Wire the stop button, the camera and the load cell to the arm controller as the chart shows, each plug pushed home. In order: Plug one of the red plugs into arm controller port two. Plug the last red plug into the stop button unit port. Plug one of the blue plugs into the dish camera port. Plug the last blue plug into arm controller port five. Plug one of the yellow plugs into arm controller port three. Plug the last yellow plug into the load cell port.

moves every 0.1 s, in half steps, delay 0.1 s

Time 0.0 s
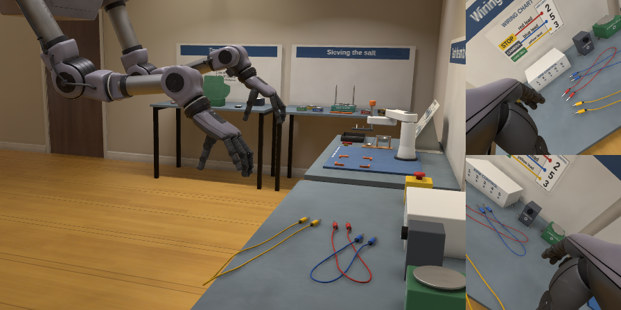C511 R494565532500600500594500466096t515488623i526605624m505606625r484606622l460602603e398516573 L526550649500600500406500534096t515512623i526395624m505394625r484394622l460398603e426521672

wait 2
Rr501490501l500498501
Rr504458494l505476507
Rr505437467l511447495
Rr503450447l512440467
Rr501479458l507463454
Rr500496480l501490466
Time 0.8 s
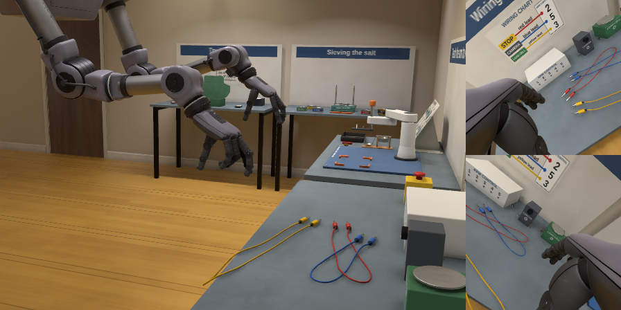C511 R494565532500600500594500466096t515488623i526605624m505606625r489540580l473539586e398516573 L526550649500600500406500534096t515512623i526395624m505394625r484394622l460398603e426521672

Rr500499493l499502485
Rr500500495l500501494
B502503506
B507510521
B512519539
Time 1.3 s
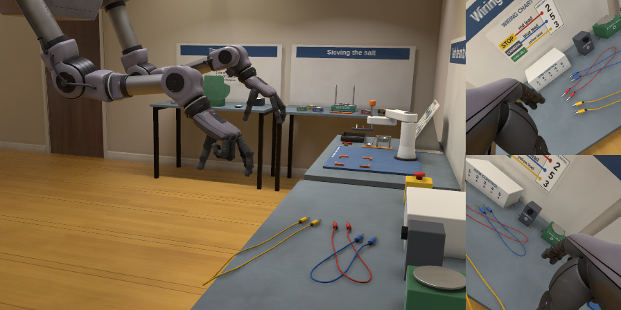C511 R496565534500600500595500467096t515488623i526605624m505606625r489540567l473538560e401516575 L526551651500600500405500532096t515512623i526395624m505394625r484394622l460398603e427521675

B516525552
B517527555
B515523548
B510515532
B505507515
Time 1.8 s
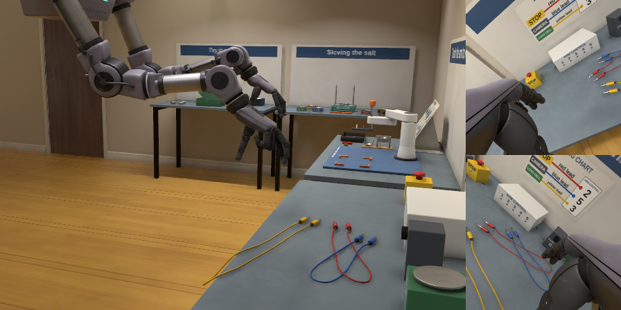C511 R522565568500600500599500485096t515488623i526605624m505606625r489540567l473538560e421516591 L531550689500600500401500515096t515512623i526395624m505394625r484394622l460398603e428521694

B506506514
B512511529
B518519546
B522523553
B521521550
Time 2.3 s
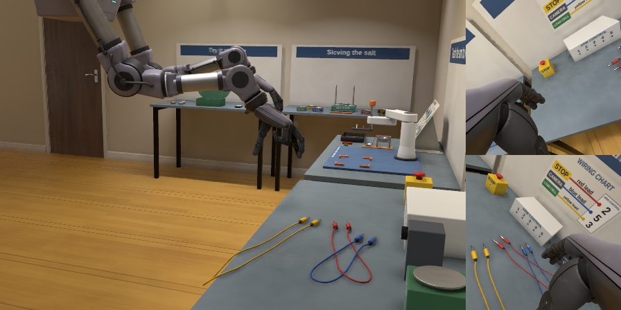C511 R536564590500600500600500496096t515488623i526605624m505606625r489540567l473538560e434516603 L530550711500600500400500504096t515512623i526395624m505394625r484394622l460398603e428521705

B516516539
B508508521
B506505513
B510506521
B518512539
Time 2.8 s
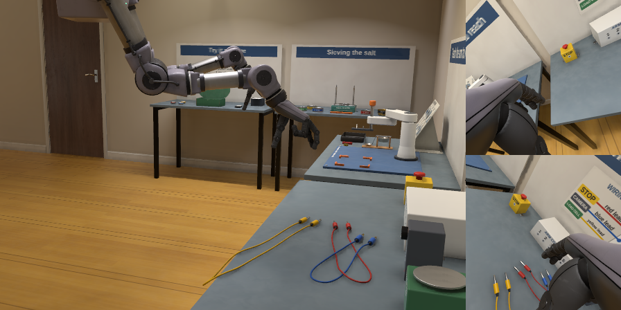C511 R547565612500600500600500507096t515488623i526605624m505606625r489540567l473538560e444516613 L528551732500600500400500493096t515512623i526395624m505394625r484394622l460398603e428521715

B524517551
B526519554
B523516547
B515510531
B506504514
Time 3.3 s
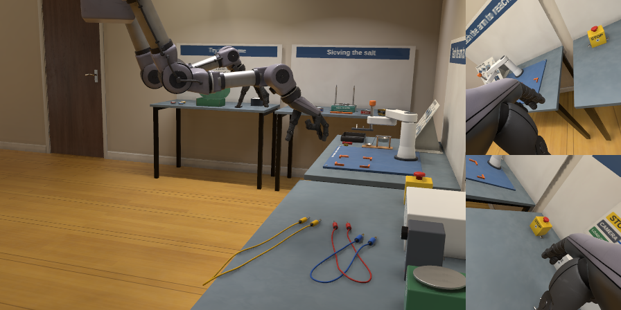C511 R562564650500600500597500525096t515488623i526605624m505606625r489540567l473538560e460516631 L523550765500600500403500475096t515512623i526395624m505394625r484394622l460398603e427521729

B507502514
B515505530
B524510546
B529513554
B528512552
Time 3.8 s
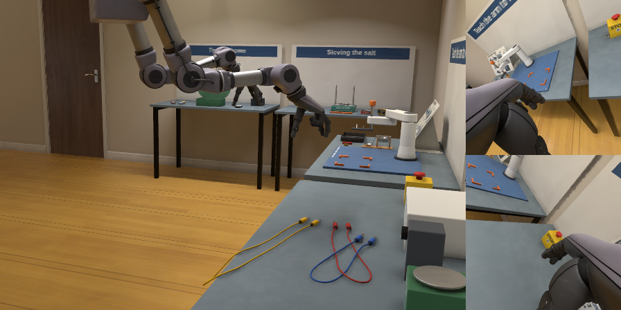C511 R569564673500600500594500535096t515488623i526605624m505606625r489540567l473538560e470516644 L517550782500600500406500465096t515512623i526395624m505394625r484394622l460398603e425521737

B522509541
B512505523
hold
hold
hold
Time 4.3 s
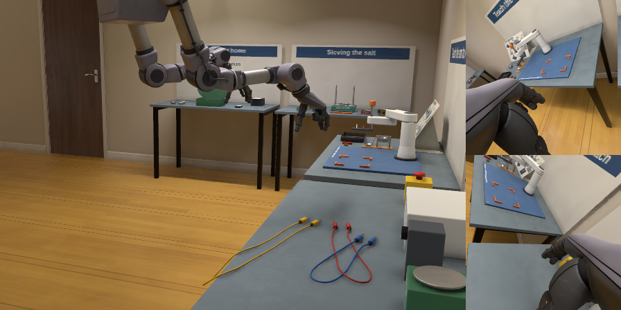C511 R573565694500600500590500545096t515488623i526605624m505606625r489540567l473538560e477516654 L510550798500600500411500455096t515512623i526395624m505394625r484394622l460398603e424521742

hold
hold
hold
R507482459503510499500t500502501i500498501m500498500 L462520497502498501500
R514462419507520500500t500505501i499495501m500494500 L421540494502494501500
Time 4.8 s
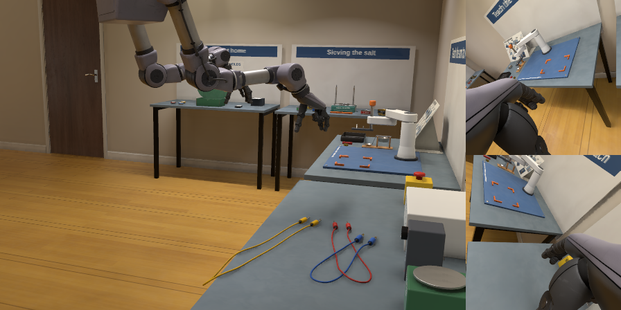C511 R573564693500600500590500544096t515488623i526605624m505606625r489540567l473538560e476517652 L510551798500600500410500455096t515512623i526395624m505394625r484394622l460398603e421522741

R514456397511524502500t500508501i499492501m500491500 L397550486502494501500
R517456404512522500500t500510501i499491500m500490500 L400542486504496500500
R520456406512520500500t500510500i499490500m500490500 L403532480
R518456402512518500500t500511500i499490500m500490500 L399528473502498501500
R516456405510516499500t500511500i499490500m500489500 L404520469
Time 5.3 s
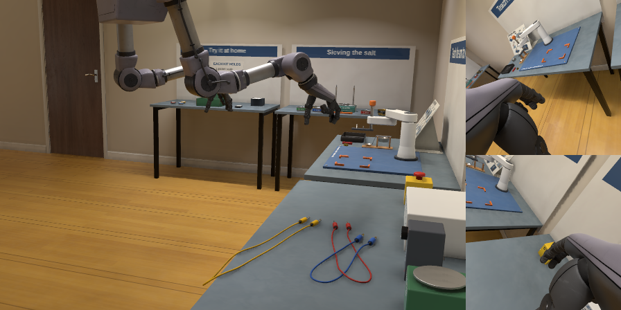C511 R578552667501599511597497524076t515501624i525591626m505592625r489540567l473538560e478521630 L483561794500600503412501452096t515512623i526395624m505394625r484394622l460398603e391523737

R518454402508516498500t500511500i499490500m500489500 L404514464
R517456404506514499500t500511500i499489500m500489500 L406506458500504500500
R517456407502512501500t500510500i499489500m500489500 L410498452497506501500
R518456405499512502500t500510500i499489500m500489500 L411492445496506500500
R517456407499512502500t500509500i499494500m500493500 L424488444494506498500
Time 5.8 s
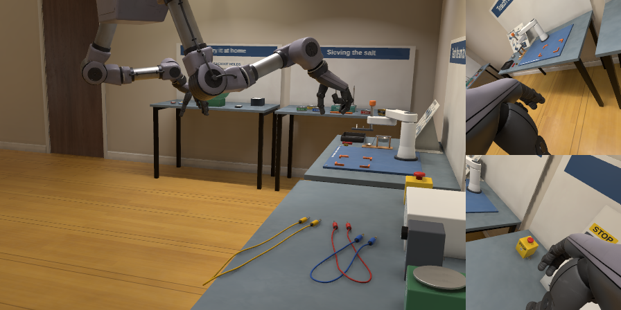C511 R582540642503599516599495511042t515518625i523574626m505575625r489540567l473538560e484517601 L457563782500600503411501454096t515512623i526395624m505394625r484394622l460398603e360513733

R518454405497514501500t500504500i499494500m500495500 L452492464
R517456407495516504500t500503500m500496500 L484498487497502501500
R521454409495516504500t500502499i500497499m500498499
R519456408492518505500t500511497i500494498m500495498r500500498l500500498
R517456407492520505500t500502500i500500499m500499500r500500499l500500499
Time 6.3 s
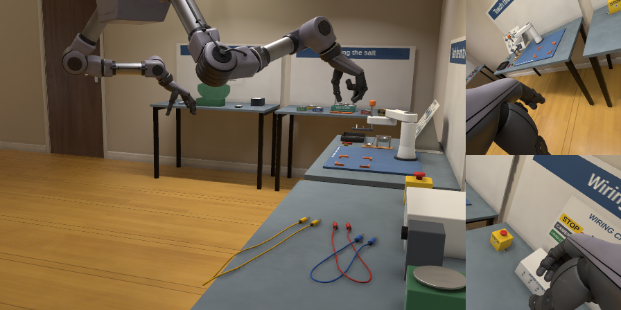C511 R587528616502599512600498497026t515526624i522566625m505567625r489540566l473538560e490501575 L449562776500600500410500456096t515512623i526395624m505394625r484394622l460398603e352508733

R516458413492520505500t500503500i500499500m500499500
R510472444t501507499i500497500m500496500r500501498l500500498
R505490482497504501500t500498501i500502501m500501501r500500501l500500501
hold
hold
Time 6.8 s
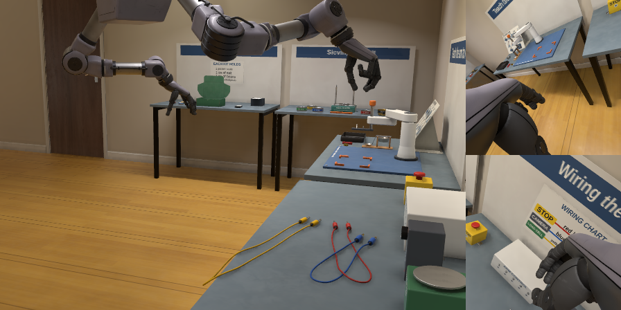C511 R590521601501600507599500486019t516531624i522565625m505565625r489540565l473538559e492491565 L449562776500600500410500456096t515512623i526395624m505394625r484394622l460398603e352508733

hold
R500504500 L500504500
R499510502e499508497 L500510500e501512498
R500518500e499516497 L500518500e500520500
R500524500e501524498 L500524500e500526500
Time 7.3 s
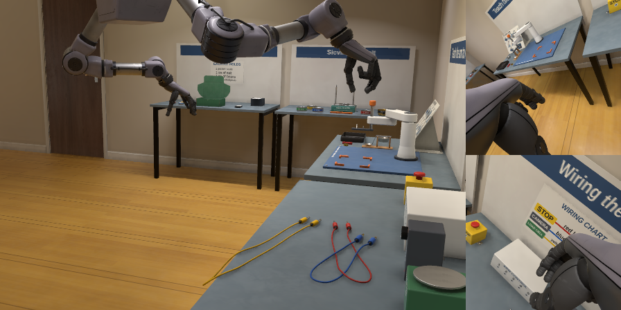C511 R590523601501600507599500486025t515527625i522567625m505566626r489540566l473538560e492493565 L449563776500600500410500456096t515512623i526395624m505394625r484394622l460398603e353510733

R500528500e501530498 L500528500e500530500
R500538500e500538500 L500538500e500538500
R500544500e500542500 L500544500e501542498
R500548500e498546503 L500548500e503544495
R500550500e498546503 L500550500e503544495
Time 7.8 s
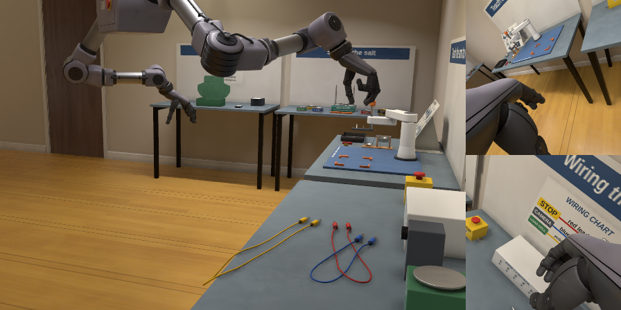C511 R590533601501600507599500486025t515527625i522567625m505566626r489540566l473538560e492504566 L449573776500600500410500456096t515512623i526395624m505394625r484394622l460398603e353521732

R500546500e499544502 L500544500e502542497
R500542500e500540500 L500540500e500540500
R500540500e500540500 L500540500e500540500
R500540500e500540500 L500540500e500540500
R500538500e501538498 L500538500e499540502
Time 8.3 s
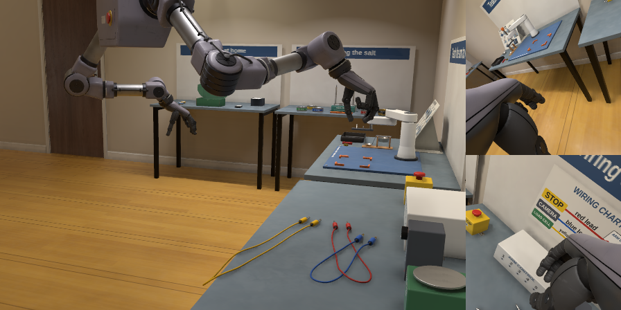C511 R590545601501600507599500486025t515527625i522567625m505566626r489540566l473538560e492515566 L449585776500600500410500456096t515512623i526395624m505394625r484394622l460398603e353532732

R500540500e501540498 L500540500e499542502
R500542500e500542500 L500542500e500542500
R499542502e500542500 L500542500e500542500
R500540500e500540500 L500540500e500540500
R500542500e500540500 L500542500e500542500
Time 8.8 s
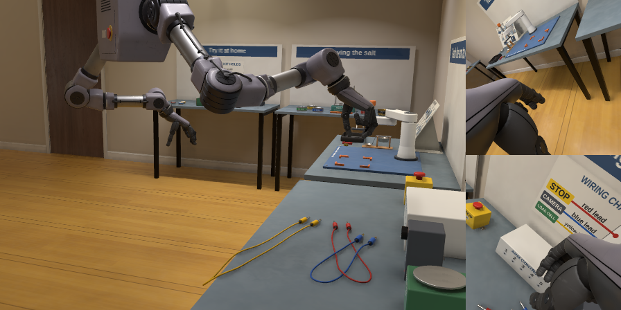C511 R590556601501600507599500486025t515527625i522567625m505566626r489540566l473538560e492526566 L449596776500600500410500456096t515512623i526395624m505394625r484394622l460398603e353543732

R500540500e500540500 L500540500e500540500
R500540500e500540500 L500540500e500540500
R500540500e501540498 L500538500e500540500
R500544500e500542500 L500542500e500542500
R500542500e500542500 L499542502e500542500
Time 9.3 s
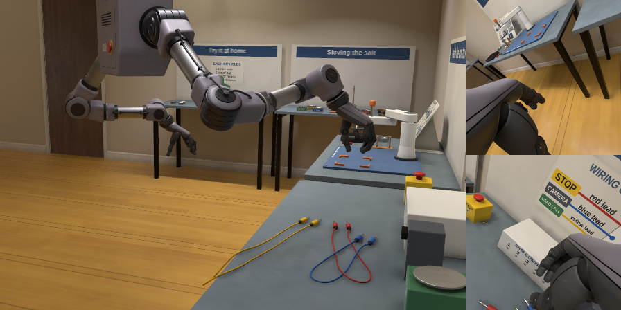C511 R590567601501600507599500486025t515527625i522567625m505566626r489540566l473538560e492537566 L449607776500600500410500456096t515512623i526395624m505394625r484394622l460398603e353554732

R500538500e501540498 L499540502e500540500
R500536500e501538498 L500538500e500540500
R500540500e500540500 L501540498e501540498
R500542500e500542500 L500542500e501542498
R500540500e501540498 L500538500e499540502
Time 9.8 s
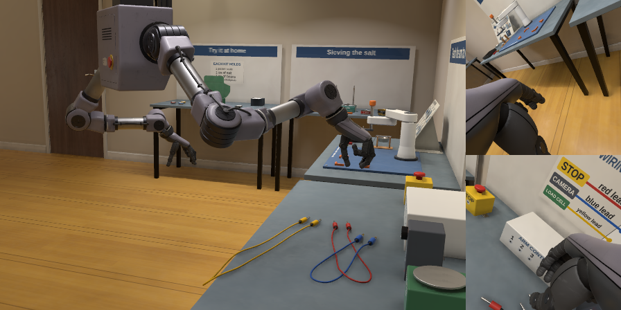C511 R590578601501600507599500486025t515527625i522567625m505566626r489540566l473538560e492548566 L449619776500600500410500456096t515512623i526395624m505394625r484394622l460398603e353565732

R500540500e501540498 L500540500e500540500
R500542500e500542500 L500542500e501540498
R500540500e500540500 L500540500e500540500
R500542500e500542500 L500542500e500542500
R500540500e500542500 L500540500e500542500
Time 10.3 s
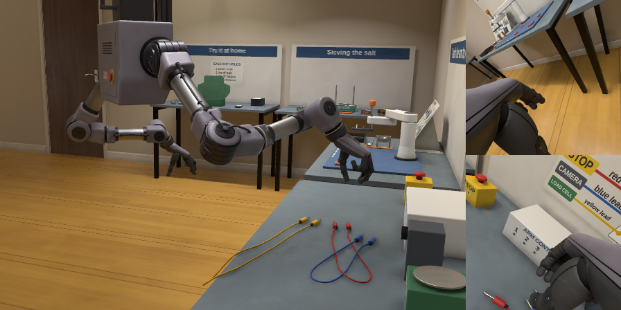C511 R590589601501600507599500486025t515527625i522567625m505566626r489540566l473538560e492560566 L449630776500600500410500456096t515512623i526395624m505394625r484394622l460398603e353576732

R500542500e500542500 L500542500e500540500
R500540500e500540500 L500540500e500540500
R500540500e500540500 L500540500e500540500
R500538500e500538500 L500538500e500540500
R500538500e501538498 L500538500e500540500
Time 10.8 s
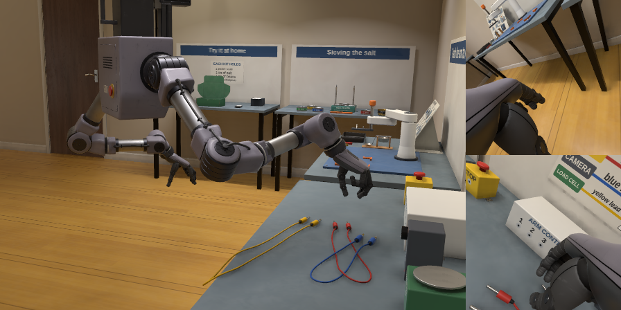C511 R590600601501600507599500486025t515527625i522567625m505566626r489540566l473538560e492571566 L449641776500600500410500456096t515512623i526395624m505394625r484394622l460398603e353588732

R500540500e501540498 L500538500e499540502
R500538500e501538498 L500538500e498540503
R500530500e503534495 L497532501e497538505
R500522500e503526495 L500524500e497530505
R500516500e501518498 L500516500e499520502
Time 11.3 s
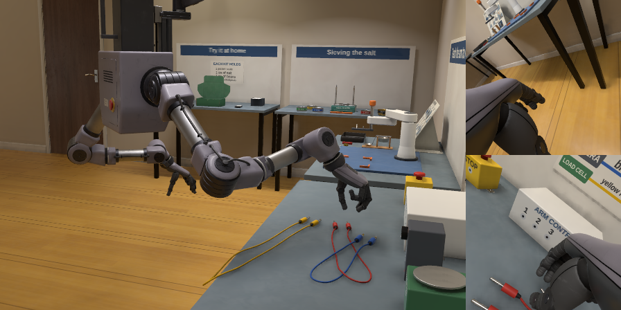C511 R590610601501600507599500486025t515527625i522567625m505566626r489540566l473538560e492580565 L449651776500600500410500456096t515512623i526395624m505394625r484394622l460398603e352598733

R502510501e500510500 L502510501e501510498
hold
R500502500 L500502500
hold
hold
R502522511
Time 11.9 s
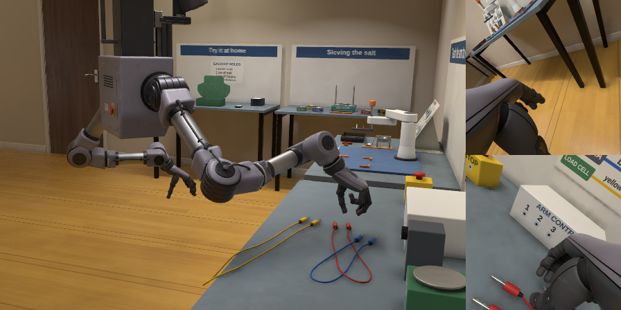C511 R590611601501600507599500486025t515527625i522567625m505566626r489540566l473538560e492581565 L449652776500600500410500456096t515512623i526395624m505394625r484394622l460398603e352599733

R505542522503500499500
R503550525
R501552517
R500546507
R500536500
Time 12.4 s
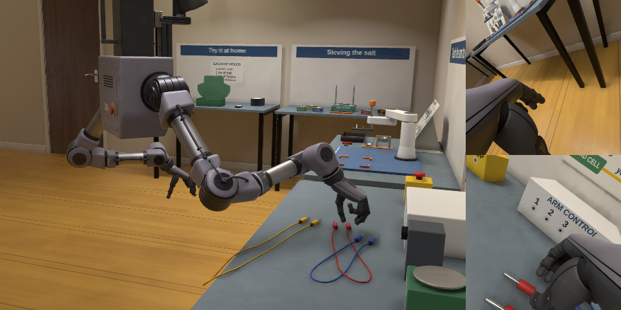C511 R590623606501600508599500486025t515527625i522567625m505566626r489540566l473538560e490592576 L449652776500600500410500456096t515512623i526395624m505394625r484394622l460398603e353599733

R500522500
R500512500
hold
R497508501m500502501
hold
Rm500503501
Rt500503500i500498500m500500501
R497506501t500506500i500495500m500496501
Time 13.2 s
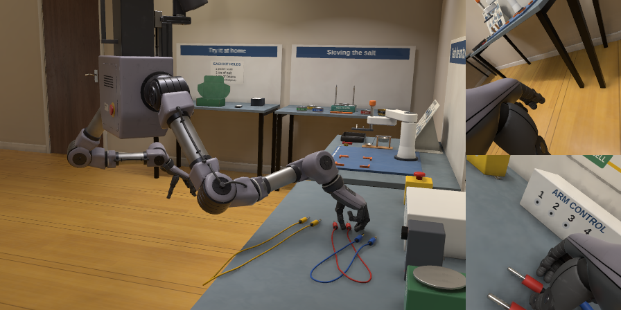C511 R591626605501600508599500486024t515527625i522567625m505565625r489540566l473538560e490593577 L449652776500600500410500456096t515512623i526395624m505394625r484394622l460398603e353599733

R497504501
Rt500506500i499495500m500495500
Rt500505500i499495500m500494500
Rt500505500i499495500m500495500
Rt500501499i500499499m500495500
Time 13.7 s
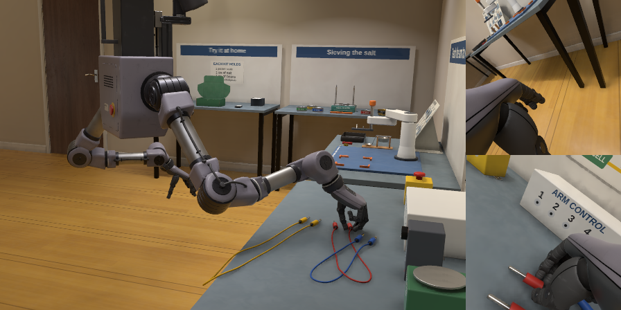C511 R591626606502600508599499486011t515534625i522560626m505558625r489540566l473538560e490593577 L449652776500600500410500456096t515512623i526395624m505394625r484394622l460398603e352599733

Rt500500499i500500499m500495500
Rt500506498i500496499m500499499
Rt501515496i499492498m500497498r500500498l500500498
Rt502522493i499489497m500494497r500500497
Rt503522492i499487496m500491496r500500497l500500497
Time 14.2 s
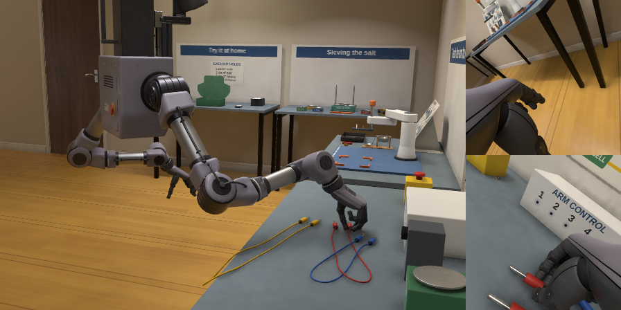C511 R591626606502600508599500486008t515536624i522560626m505557625r489540564l473538558e489593577 L449652776500600500410500456096t515512623i526395624m505394625r484394622l460398603e352599733

Rr500500497
R497500498502502501500r500500497l500500498
R494476484503518502500t502521492r500500497l500500498
R492452469504534505500
R495448456506544506500r500501497l500500498
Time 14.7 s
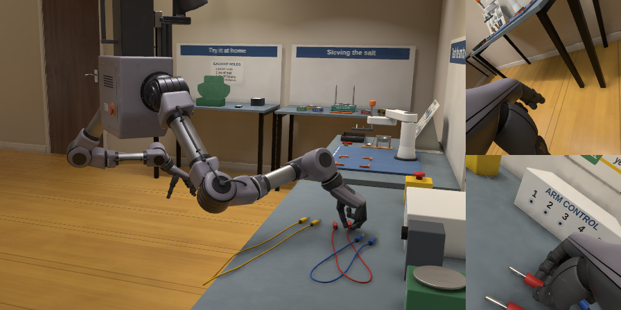C511 R589621603501600510596502474008t514536624i522560626m505557625r489540560l473538555e490590574 L449652776500600500410500456096t515512623i526395624m505394625r484394622l460398603e352599733

R494458451507550507500
R491470447507552507500r500501497l500501498
R490478446506550506500
R489480443506552506500
R490482446506548506500r500502499l500501498
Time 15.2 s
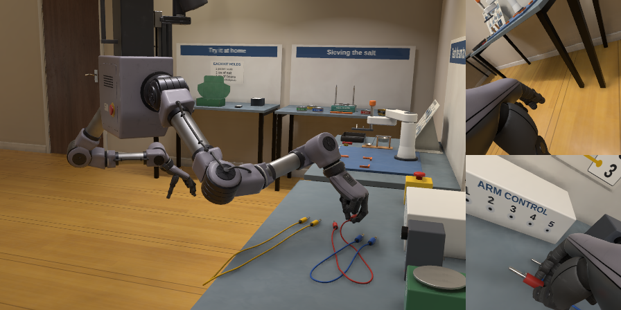C511 R587613589502599516573510433008t514536624i522560626m505557625r488541556l473539553e493581566 L449652776500600500410500456096t515512623i526395624m505394625r484394622l460398603e352599733

R494488465502530504500
hold
R500500500500500500500
hold
R500500500
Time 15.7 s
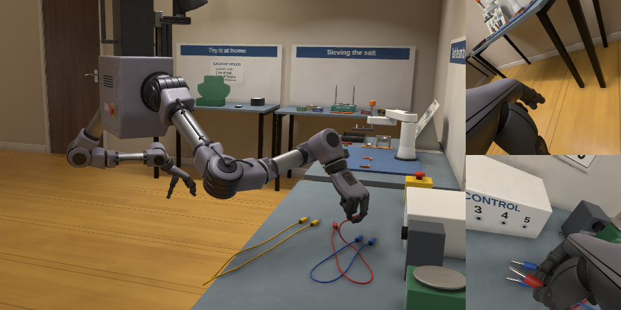C511 R587611584503598517564512424008t514536624i522560626m505557625r488543556l472539551e494578564 L449652776500600500410500456096t515512623i526395624m505394625r484394622l460398603e352599733

hold
B505504501
B514512504
B525522507
B534531509
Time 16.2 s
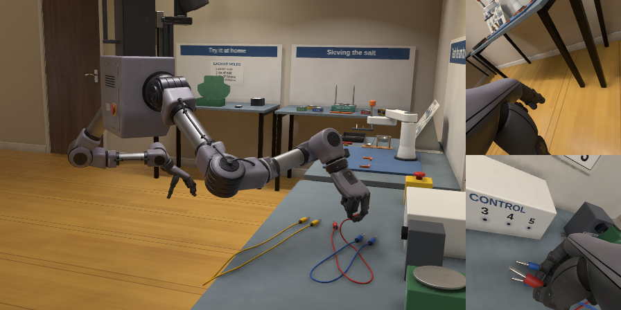C511 R590611592502599517565511424007t514536624i522560626m505557625r488543556l472539551e498578571 L450653782500600500411500455096t515512623i526395624m505394625r484394622l460398603e355599739

B541537511
B544539512
B544538512
B542536511
B537532510
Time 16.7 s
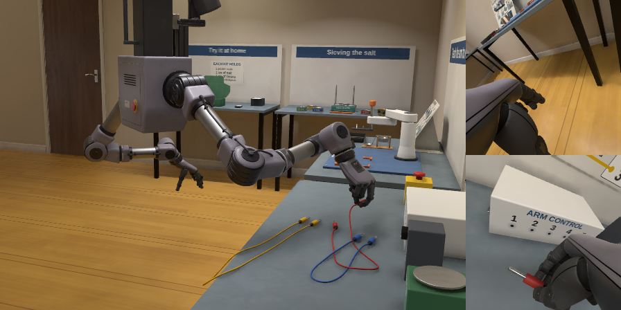C511 R605611629502598517568512427007t514536624i522560626m505557625r488543556l472539551e513578604 L457652813500600500413500452096t515512623i526395624m505394625r484394622l460398603e363599765

B528525508
B518517505
B508507502
hold
hold
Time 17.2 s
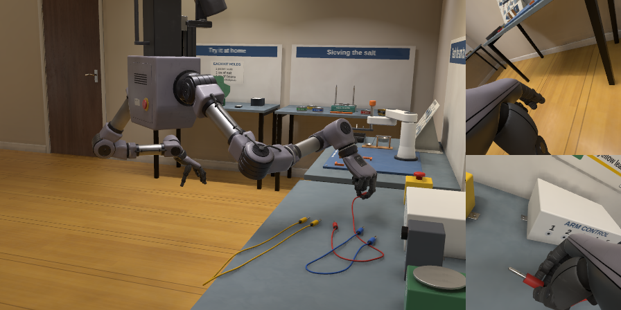C511 R610611643501598517569512428007t514536624i522560626m505557625r488543556l472539551e519579616 L459652825500600500413500450096t515512623i526395624m505394625r484394622l460398603e366599775

hold
hold
hold
hold
hold
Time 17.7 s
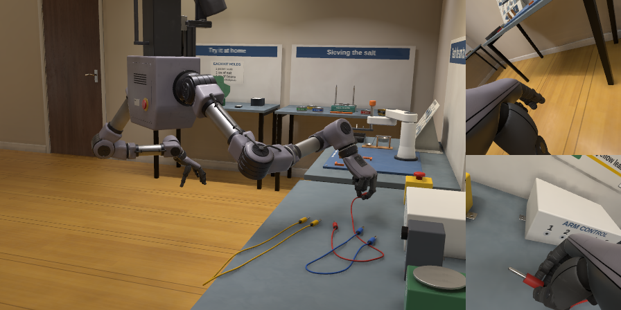C511 R610611643501598517569512429007t514536624i522560626m505557625r488543556l472539551e518578616 L459652824500600500413500450096t515512623i526395624m505394625r484394622l460398603e366599775

R498496470502516501500
R496492443504534505500
R496488436506542506500
R495488445506546506500
R495490452506546506500
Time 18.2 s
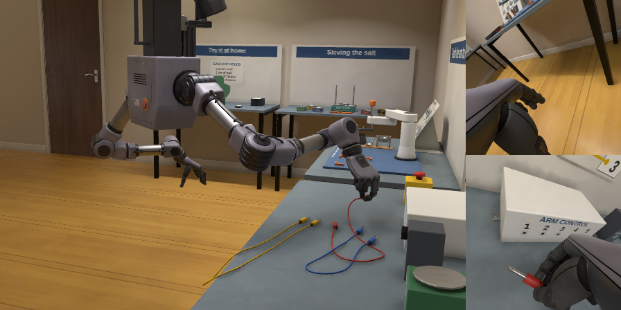C511 R609609631503598520545517412007t514536624i522560626m505557625r488543556l472539551e520569610 L459652824500600500413500450096t515512623i526395624m505394625r484394622l460398603e366599775

R497492453506546506500
R498494451506544506500
R501494451506544506500
R509498453506544506500
R514504464504542505500
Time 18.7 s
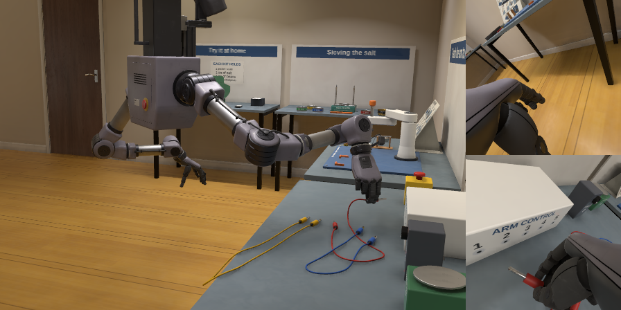C511 R609608618508597524504524403007t514536624i522560626m505557625r488543556l472539551e524568613 L459652824500600500413500450096t515512623i526395624m505394625r484394622l460398603e366599775

R510506480502526504500
hold
hold
R498500499498500499500
hold
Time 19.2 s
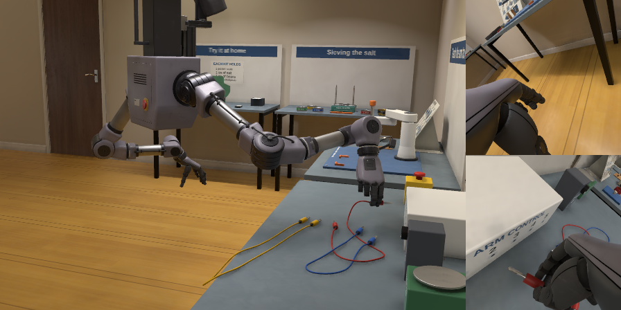C511 R611608615509597524492525403007t514536624i522560626m505557625r488543556l472539551e527571618 L459652824500600500413500450096t515512623i526395624m505394625r484394622l460398603e366599775

hold
R506514502506510499500
R512526503511522498500
R518530505516528498500
R521528504517528496500
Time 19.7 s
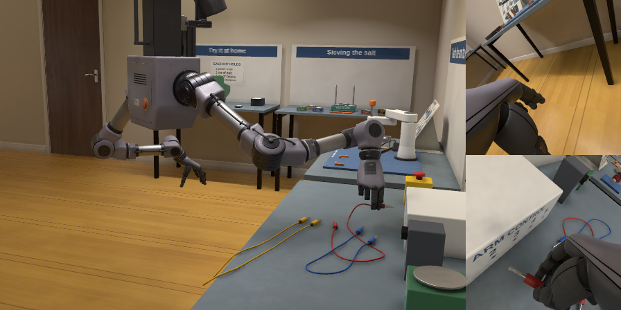C511 R613613616514595530480532407007t514536624i522560626m505557625r488543556l472539551e530573622 L459652824500600500413500450096t515512623i526395624m505394625r484394622l460398603e366599775

R525524502515528495500
R527518498511526498500
R523510498507516500500
R519502496
R516498494
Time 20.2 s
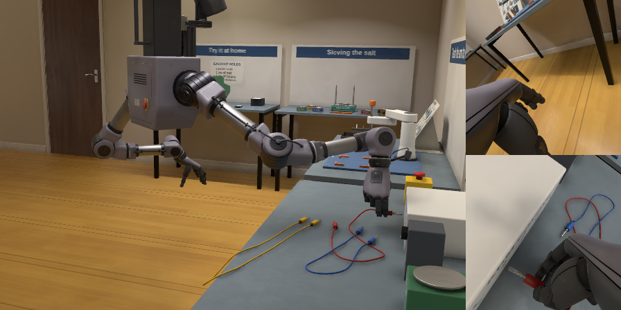C511 R620616616521591535465541416007t514536624i522560626m505557625r488543556l472539551e537573631 L459652824500600500413500450096t515512623i526395624m505394625r484394622l460398603e366599775

R515500495
hold
R503500499
hold
hold
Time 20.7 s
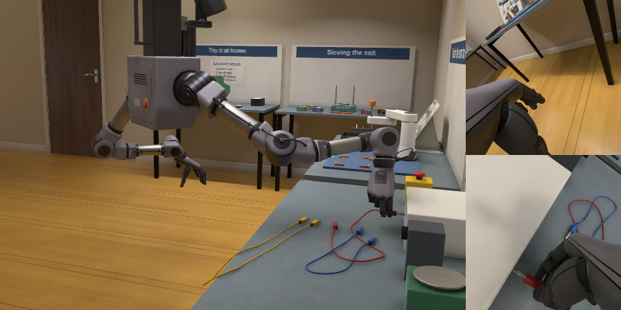C511 R622616615521591535465541416007t514536624i522560626m505557625r488543556l472539551e539572634 L459652824500600500413500450096t515512623i526395624m505394625r484394622l460398603e366599775

R503498499
R506498499499500497500
R508498498
R509498497
R511498498
